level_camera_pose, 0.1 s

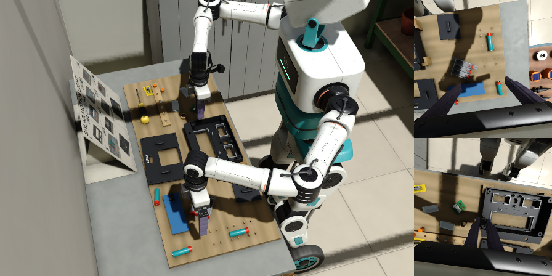R -22 1355 1269, 0 100 0, 28 0 -96, 19. L -26 1328 811, 0 100 0, 28 0 -96, 128. Base. Camera 2312, 0 76 65, 100 0 0
R494839567500600500528500404019 L494832453500600500528500404128 B500500500

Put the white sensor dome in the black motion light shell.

R505839558500600500528500404016
